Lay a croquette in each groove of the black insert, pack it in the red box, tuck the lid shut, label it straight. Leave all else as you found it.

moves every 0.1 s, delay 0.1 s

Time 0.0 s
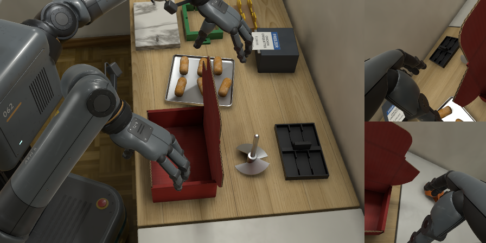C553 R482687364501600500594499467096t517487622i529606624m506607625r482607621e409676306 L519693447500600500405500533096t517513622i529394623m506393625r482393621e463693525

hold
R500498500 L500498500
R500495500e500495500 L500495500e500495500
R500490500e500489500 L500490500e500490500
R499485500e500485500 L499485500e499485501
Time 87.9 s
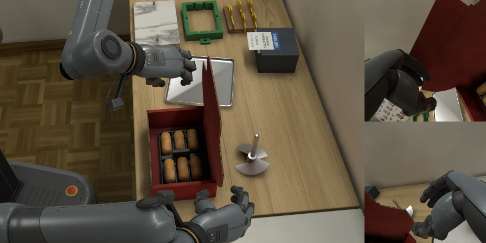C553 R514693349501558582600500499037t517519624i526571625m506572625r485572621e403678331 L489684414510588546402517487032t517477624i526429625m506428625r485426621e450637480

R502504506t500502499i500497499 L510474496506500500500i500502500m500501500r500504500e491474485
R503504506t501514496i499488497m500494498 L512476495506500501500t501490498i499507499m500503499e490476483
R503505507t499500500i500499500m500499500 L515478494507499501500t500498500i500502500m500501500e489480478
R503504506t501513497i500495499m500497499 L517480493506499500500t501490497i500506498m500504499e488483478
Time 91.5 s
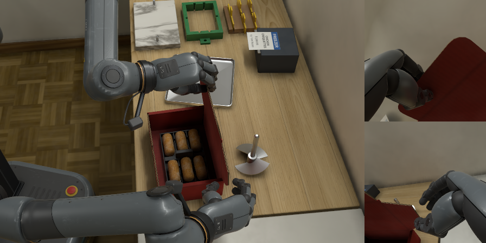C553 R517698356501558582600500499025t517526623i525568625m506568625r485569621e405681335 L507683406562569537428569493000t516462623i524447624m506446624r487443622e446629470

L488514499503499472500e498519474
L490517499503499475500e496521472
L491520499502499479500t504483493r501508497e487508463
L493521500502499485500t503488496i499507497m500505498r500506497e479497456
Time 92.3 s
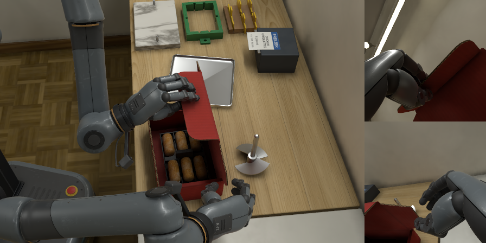C553 R516698355501558582600500499025t517526623i525568625m506568625r485569621e405680335 L499691405586532539467594496001t516461623i524443625m506443624r487444622e439634448

L502519501t500503500i500501499m500498500r500496500
L503517501t500506500i500499499m500496499r499493500
L502513501t501512501i501494499m500492499r499491499
Lt501513500i501495498m500492498
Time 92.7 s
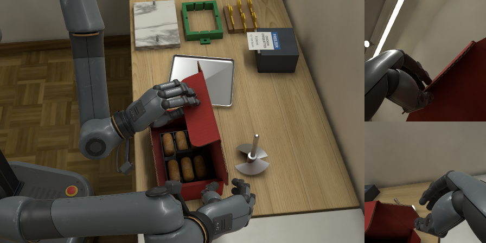C553 R516698355501558582600500499025t517526623i525568625m506568625r485569621e405680335 L499697405586531539467594496015t516467623i525434626m506436625r486437622e438638446

Lt501508500
Lt501501500m500497499
hold
Li500505499
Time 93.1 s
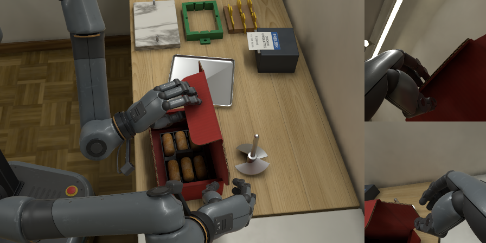C553 R517698356501558582600500499025t517526623i525568625m506568625r485569621e405680335 L499698405586532539467594496032t517476623i526427624m506429624r485431621e438639445

Li499507499m500503500
Li499508499m500503501
Li499509499m500504501
hold
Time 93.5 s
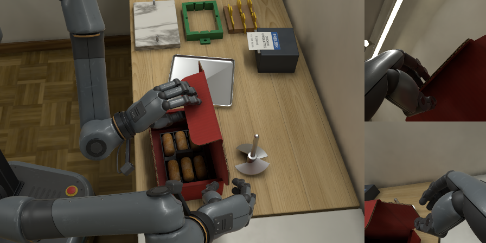C553 R517698356501558582600500499025t517526623i525568625m506568625r485569621e405680335 L499697405586532539467594496029t517475623i526428624m506430624r485431621e438639446

Li499509499m500503500
hold
Li499508499
Li499508499m500502500
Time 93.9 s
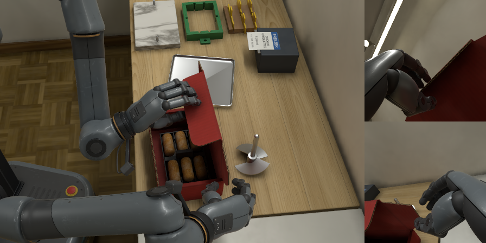C553 R516698355501558582600500499025t517526623i525568625m506568625r485569621e405680335 L499697405586532539467594496027t517475623i526431625m506432625r485431621e438639445

L499502502501500503500i499508499
R502500500500499500500 L490498505500500506500i499508499e498484502
L479493509499499509500m500500499e495471504
R502499501 L466487513497500512500m500499499e494461510
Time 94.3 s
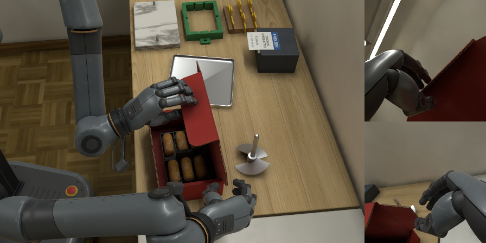C553 R517698355500557582600500500025t517526623i525568625m506568625r485569621e405680335 L496696406585536539463593496024t517475623i525434625m506434625r485431621e438636446

R501499502500499499500 L461485517493502514500m500498500e497458521
R501499502 L468490518487505514500e502465530
R502500501500499500500 L481497520480508514500i500500499e508473542
R503501501 L495500527475510514500i500495500r500501500e510476557
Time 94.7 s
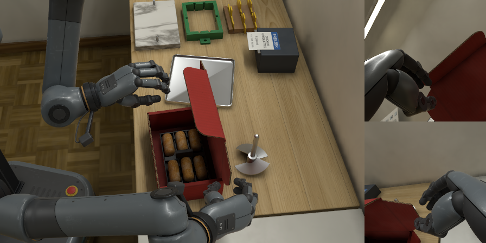C553 R517698356500557582600499501025t517526623i525568625m506568625r485569621e407679336 L481692413578557526445582486023t517475623i525438624m506432625r485431621e437620454

R502501501500499500500 L506504536474511514500i501494501e508480570
R502500501 L515507547473512514500e502484585
R502499501500499500500 L521509554473512514500e493491596
L523510552474511514500i500499500e483505600
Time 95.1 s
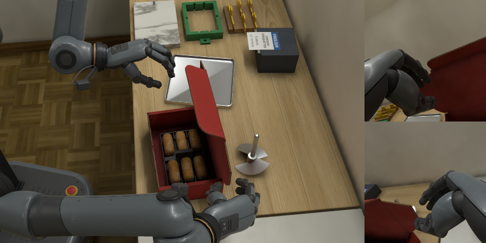C553 R519698356498557582600499503025t517526623i525568625m506568625r485569621e409677338 L485695431563576481423555467026t517474623i525433625m506432625r486432621e438610495

R501500501 L524509546476511513500e474522600
R501500500500499499500 L524508536477510512500e469535590
R501499500 L523507528479509511500e468542572
R501500500 L523505522481509510500e469545556
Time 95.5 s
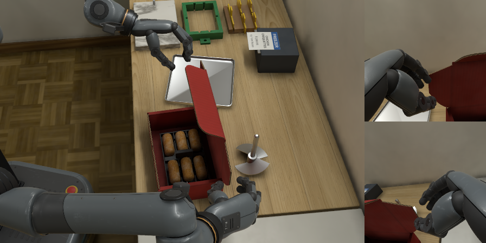C553 R519698356498557582600499504025t517526623i525568625m506568625r485569621e410676338 L493699445545574450411530464026t517474623i525432625m506432625r486432621e429619526

R501501499 L521503516484508508500e476541538
R501501500500499500500 L518502510486506506500e483535526
R501500500 L517501505487505506500e490533516
R502500500 L516501503488505506500e494529510
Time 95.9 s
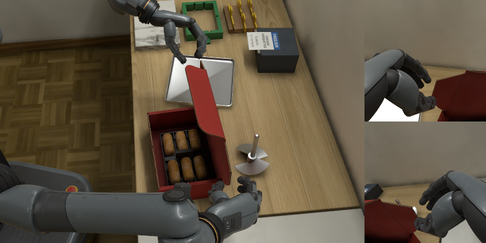C553 R519698356497557582600499505025t517526623i525568625m506568625r485569621e411675340 L501701449528563428405508470026t517474623i525432625m506432625r486432621e418639545

R502500500500499500500 L513500501490504504500e497524506
L507500499494502502500e500515502
hold
L500499499
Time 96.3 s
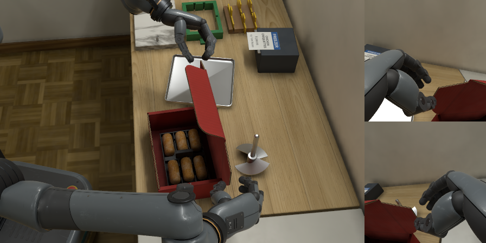C553 R520698356496557582600499506025t517526623i525568625m506568625r485569621e412674341 L504701449522557421404501474026t517474623i525432625m506432625r486432621e417645547

hold
hold
Le499507501
Le497514503
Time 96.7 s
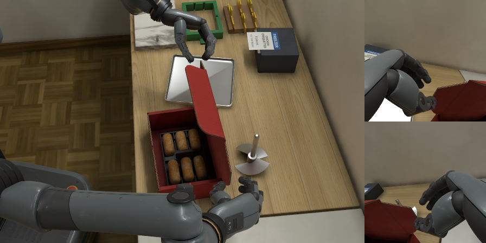C553 R520698356496557582600499506025t517526623i525568625m506568625r485569621e412674341 L504700449523557421404502473026t517474623i525432625m506432625r486432621e417646547

Le496516504
L499500500e496517503
Le496518504
Re500500500 Le495520503
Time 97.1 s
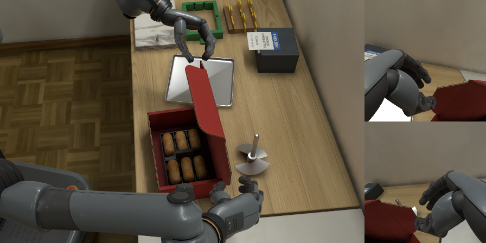C553 R520698356496557582600499506025t517526623i525568625m506568625r485569621e412673341 L504700449523557421404502473026t517474623i525432625m506432625r486432621e415654549

L500501500e494521503
Le494523502
L500500500500500500500e494524501
L499500499e494525500
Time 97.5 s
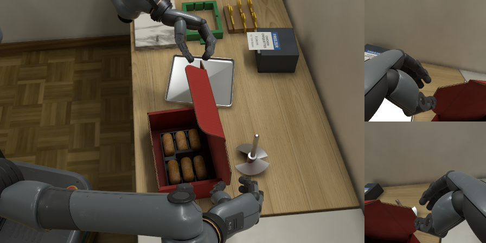C553 R520698356496557582600499506025t517526623i525568625m506568625r485569621e412673341 L504701449523557421404502474026t517474623i525432625m506432625r486432621e413664549

L499500500e495521499
L500500500e497510500
Le499504500
hold
